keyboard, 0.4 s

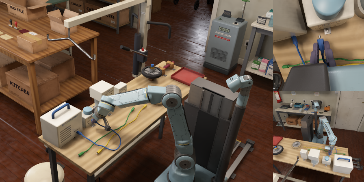R -174 1099 1376, -41 85 32, 61 0 79, 14. Base. Camera 1174, 3 54 84, 100 -6 0

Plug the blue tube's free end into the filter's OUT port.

> a3 f15 w3 x14
